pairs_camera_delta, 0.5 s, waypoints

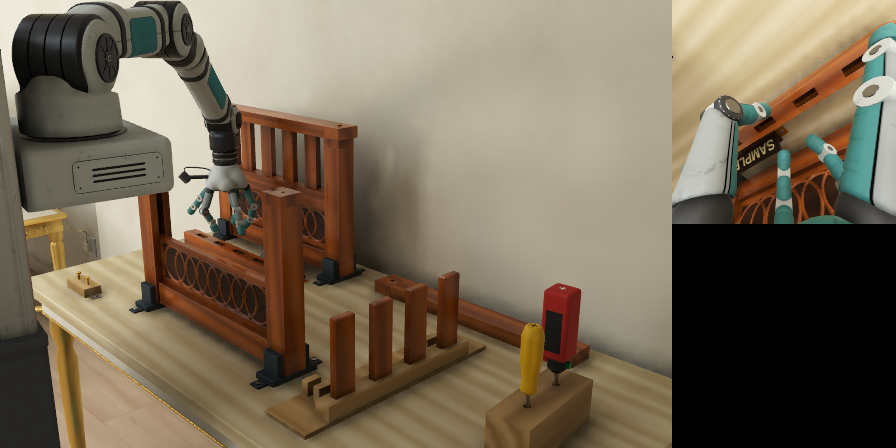R -260 -1 1856, 1 95 30, 76 -20 62, 59, tips 0 -38 147, 113 -36 129, 22 30 147, -22 30 147, -113 -37 129. Base. Camera 650, -1 -95 -30

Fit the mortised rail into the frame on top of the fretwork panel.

position x=+0 y=+34 z=+10 grip=+1 thumb thumb_x=+0 thumb_y=+0 thumb_z=+0 index index_x=+1 index_y=-1 index_z=-1 middle middle_x=+0 middle_y=+0 middle_z=+0 ring ring_x=+0 ring_y=+0 ring_z=+0 little little_x=-1 little_y=+0 little_z=+0 | base forward=+0 left=+0 turn_left=+0.0
